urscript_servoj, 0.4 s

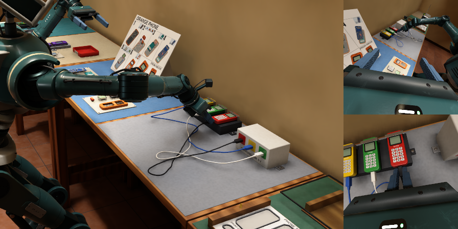R joints 104 53 -119 91 -116 44 54, 632 -324 56, 65 -2 -76, -1 -100 2, 11. L joints 42 55 1 108 -62 85 -24, 428 243 298, 28 -89 -37, -94 -33 8, 110. Torso joints 308. Base. Camera -309 -1578 782, 48 77 -41, 86 -51 3
servoj([1.8141, 0.9199, -2.0706, 1.5825, -2.0229, 0.7593, 0.9462]) # right
rq_move(230) # right
servoj([0.7343, 0.9643, 0.0210, 1.8814, -1.0897, 1.4801, -0.4128]) # left
rq_move(0) # left
set_torso([0.308])
set_base([0.000, 0.000, 0.0000])

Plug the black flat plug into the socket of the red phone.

servoj([1.8145, 0.9218, -2.0696, 1.5898, -2.0287, 0.7620, 0.9535]) # right
rq_move(163) # right
set_base([0.000, 0.000, -0.0006])
